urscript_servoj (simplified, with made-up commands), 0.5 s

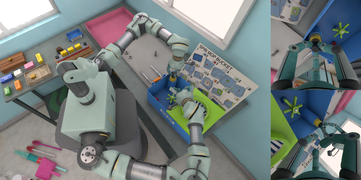R joints 94 23 -98 103 -78 33 150, 471 127 217, 1 83 -56, 1 56 83, 9, tips 0 0 147, 16 9 108, -17 9 108. L joints 105 51 -100 107 -114 107 -55, 472 268 185, 0 0 -100, 24 -97 0, 14, tips 0 13 147, 16 -9 147, -12 -6 148. Torso joints 339. Base. Camera 248 -305 984, -3 51 -86, 100 -6 -8
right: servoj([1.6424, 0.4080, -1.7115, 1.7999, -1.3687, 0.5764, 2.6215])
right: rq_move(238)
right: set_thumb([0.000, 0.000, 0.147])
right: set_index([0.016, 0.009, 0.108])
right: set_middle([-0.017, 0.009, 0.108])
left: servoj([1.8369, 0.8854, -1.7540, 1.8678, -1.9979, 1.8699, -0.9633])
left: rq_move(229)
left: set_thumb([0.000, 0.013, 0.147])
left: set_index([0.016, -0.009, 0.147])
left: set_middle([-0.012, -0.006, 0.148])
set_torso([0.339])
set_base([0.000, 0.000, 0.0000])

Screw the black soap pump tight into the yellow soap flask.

right: servoj([1.6411, 0.4067, -1.7100, 1.7961, -1.3662, 0.5792, 2.6169])
right: set_index([0.017, 0.010, 0.108])
left: servoj([1.9047, 0.8706, -1.8771, 1.8646, -1.9276, 1.7670, -2.0967])
left: rq_move(254)
left: set_thumb([0.000, 0.003, 0.142])
left: set_index([0.004, -0.002, 0.141])
left: set_middle([0.004, 0.002, 0.139])
set_base([0.000, 0.000, -0.0004])
